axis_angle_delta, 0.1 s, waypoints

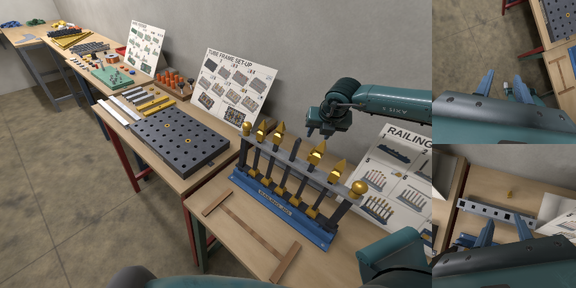R 472 -531 209, 30 -29 -91, -61 -79 5, 43. L 386 268 397, 34 -6 -94, -17 -99 0, 43. Base. Head -21 42. Camera 107 -30 633, 69 -26 -67, -35 -94 0

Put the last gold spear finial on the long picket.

right position: 2.2 -4.3 -8.6; rotation: -0.22 -0.62 -0.76 3.4
left position: 0.0 0.0 0.0
base: 0.0 0.0 0.1
head: 0.4 0.0
